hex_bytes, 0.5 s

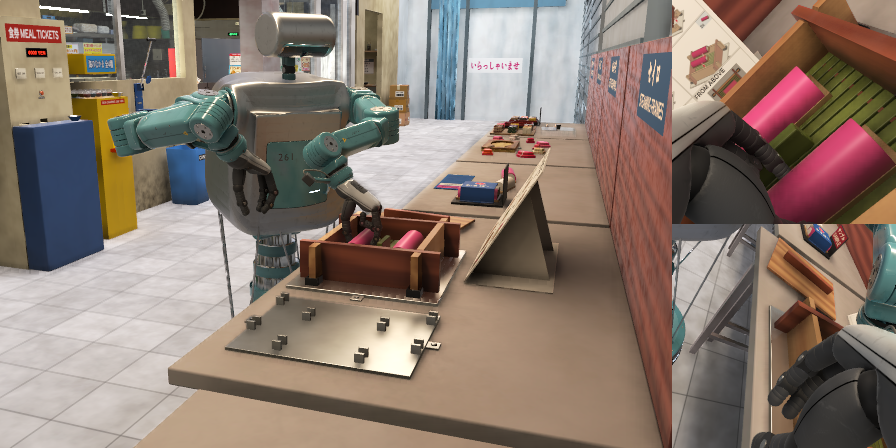R -177 310 1365, 0 100 0, 73 0 68, 24, tips 15 27 124, 21 66 125, 4 66 125. L 61 397 1419, -1 100 1, -95 -1 32, 26, tips 15 -17 124, 15 -72 125, 6 -45 63. Base. Camera 456, 0 25 97, 100 0 0

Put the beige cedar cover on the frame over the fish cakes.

800800800800800800C058008008008008008008008008007F8808596800800800ABB7FF8168007FF7B680180080986A800800800
